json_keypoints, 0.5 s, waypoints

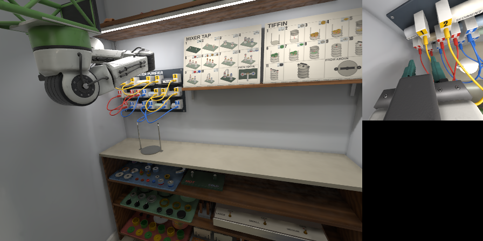R 872 341 505, 67 20 -72, 2 -97 -26, 42. Base. Camera -27 -485 476, 90 36 -26, 36 -93 -7
{"arm": {"points": [791.8, 316.9, 591.1, 871.4, 371.3, 513.1, 872.3, 311.4, 497.0]}, "base": [0.0, 0.0, 0.000]}

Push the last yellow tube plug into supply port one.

{"arm": {"points": [723.3, 348.7, 604.6, 814.7, 413.7, 536.9, 817.9, 309.7, 522.9]}, "base": [0.1, 0.0, -0.001]}
